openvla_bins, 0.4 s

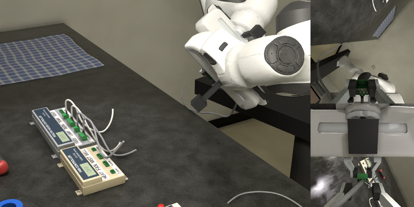R 149 -92 1083, -52 68 -52, -69 -69 -21, 31. L 126 -63 1059, -35 7 93, -70 -69 -21, 19. Camera 598, -2 -91 -42

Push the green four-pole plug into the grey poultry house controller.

123 135 120 128 128 128 100 128 128 128 128 128 128 1
